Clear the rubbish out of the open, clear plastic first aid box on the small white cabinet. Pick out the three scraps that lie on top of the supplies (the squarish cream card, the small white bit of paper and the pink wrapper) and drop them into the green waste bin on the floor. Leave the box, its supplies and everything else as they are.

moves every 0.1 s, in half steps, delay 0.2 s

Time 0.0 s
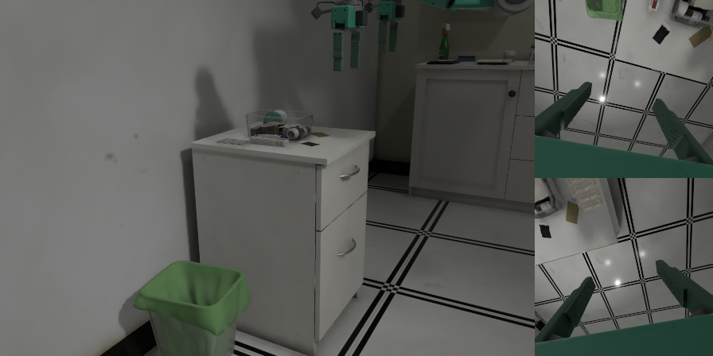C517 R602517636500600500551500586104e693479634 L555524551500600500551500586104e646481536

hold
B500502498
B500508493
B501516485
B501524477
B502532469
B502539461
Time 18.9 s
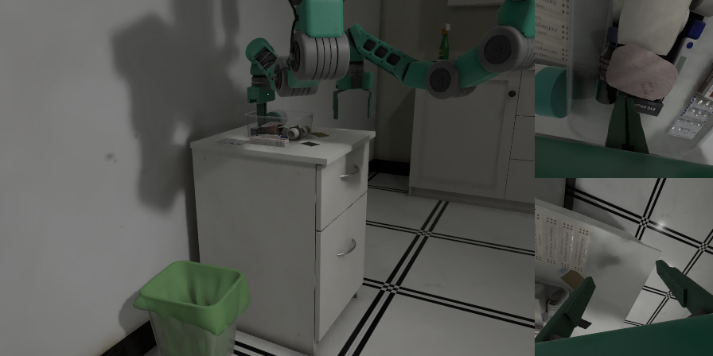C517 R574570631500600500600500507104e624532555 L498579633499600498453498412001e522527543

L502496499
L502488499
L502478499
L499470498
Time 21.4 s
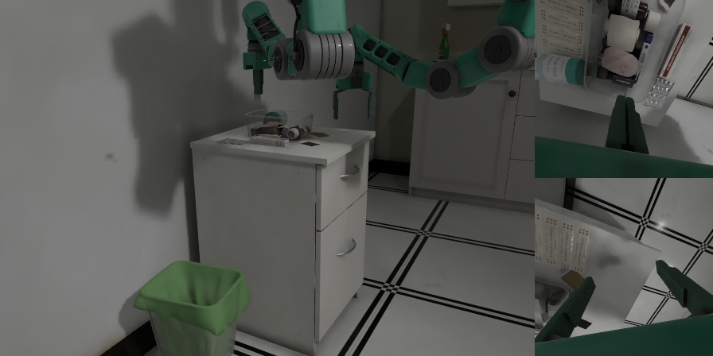C517 R575570631500600500600500507104e624532555 L494552623499600499453498412001e522517536

Re500498500 L432506403e503528442
Re500494500 L431510401e505526445
L433518404
L435532406
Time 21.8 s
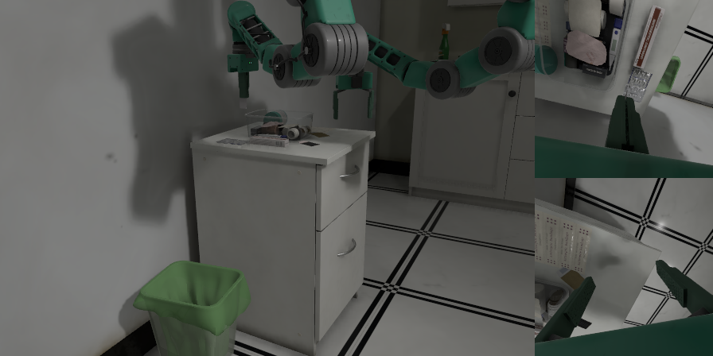C517 R574570631500600500600500507104e624532555 L482553605499600499453499412001e522522525

L437544409
L440560412500500500500
L445572421e518526463
L451586431
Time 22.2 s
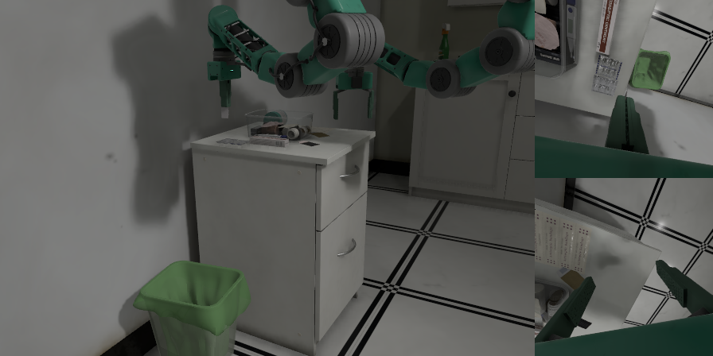C517 R575570631500600500600500507104e624532555 L470559587499600499453499412001e525527516

L459596440
L465604451500500500500
L472606461
L476612466
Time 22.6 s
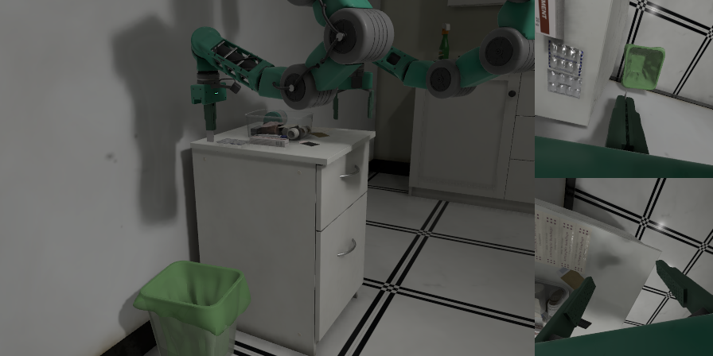C517 R574570631500600500600500507104e624532555 L461574575500600499453499412001e528531512

L480614470
L481616472
L481614472
L481616472
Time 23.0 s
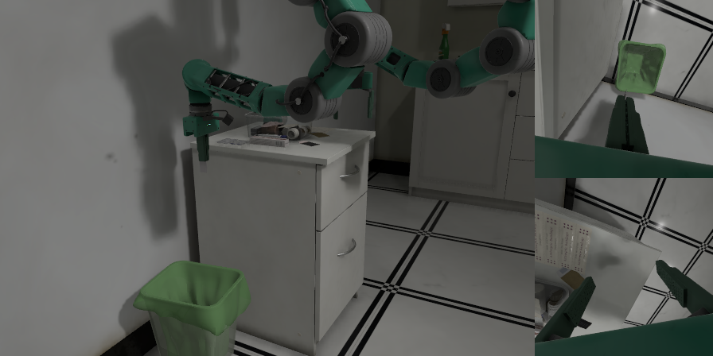C517 R574570631500600500600500507104e624532555 L457595568500600499453499412001e530538510

L479616473
L479614473503500500500
L481616472
L480614470
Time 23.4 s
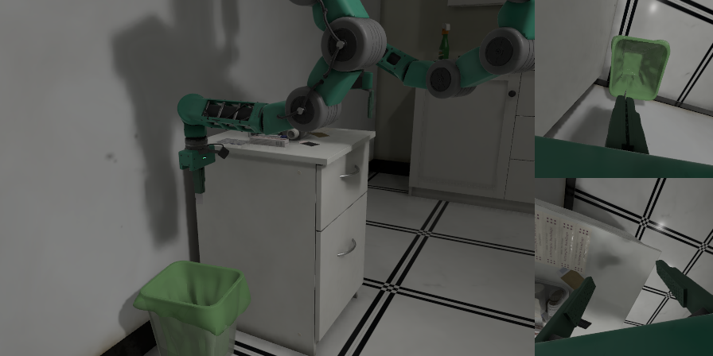C517 R575570631500600500600500507104e624532555 L453617563500600499453499412001e530543510

L481614472
L479614473
L479614473
L479610473
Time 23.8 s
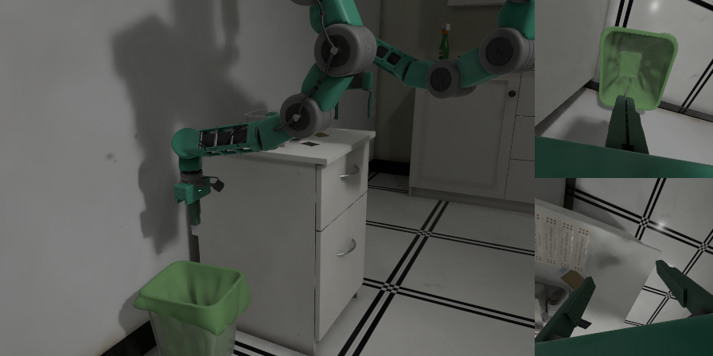C517 R575570631500600500600500507104e624532555 L449639557501600500453500412001e526546512

L482604473
L483588477
L487572482
L490554488e455490518
